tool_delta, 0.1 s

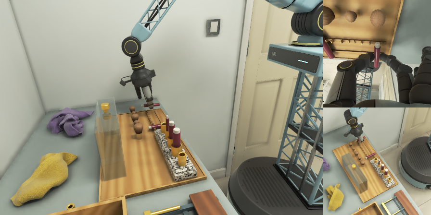R -73 349 862, 21 98 4, -26 2 97, 11, tips 0 -19 176, 30 116 164, 0 16 178, -30 117 163. Base. Camera 417, -2 40 92, 100 4 0

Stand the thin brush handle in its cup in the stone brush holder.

R491471466500518502489t500503499i500496503m500495498r500495504 B500500500
